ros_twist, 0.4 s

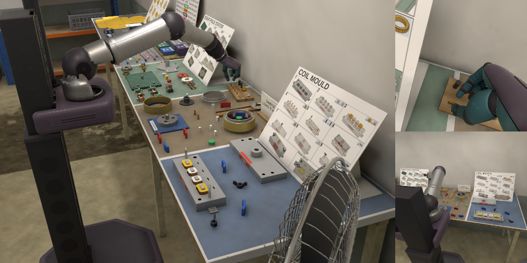R 741 318 54, 3 21 -98, 97 -24 -2, 4, tips 15 33 125, 16 60 126, 6 43 74, -10 40 66, -21 39 59. Base. Camera 46 -1335 706, 26 85 -46, 95 -32 -4

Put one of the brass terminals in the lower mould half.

twist: {linear: {x: 0.001, y: 0.001, z: -0.049}, angular: {x: 0.00, y: 0.00, z: 0.00}}
gripper: {position: 0.003}
thumb: {thumb_x: 0.000, thumb_y: 0.000, thumb_z: 0.000}
index: {index_x: 0.000, index_y: 0.000, index_z: 0.000}
middle: {middle_x: 0.000, middle_y: 0.000, middle_z: 0.000}
ring: {ring_x: 0.000, ring_y: 0.000, ring_z: 0.000}
little: {little_x: 0.000, little_y: 0.000, little_z: 0.000}
cmd_vel: {linear: {x: 0.000, y: 0.000}, angular: {z: 0.000}}
